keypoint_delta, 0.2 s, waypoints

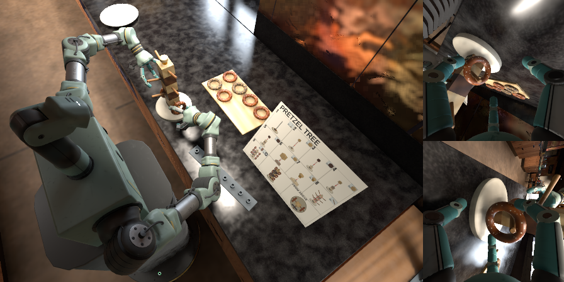R -152 929 689, -64 50 58, 9 -70 70, 93, tips 0 -61 147, 46 23 147, -46 22 147. L -274 899 890, 53 72 -45, -28 64 71, 113, tips 0 64 147, 56 -32 147, -56 -32 147. Base. Camera 1888, 1 87 50, 100 -1 0

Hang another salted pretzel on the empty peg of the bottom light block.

R501499502498510487499494507t500493500i507504500m492504500 L500501500502497497499502503t500500500i500500500m500500500 B500500500
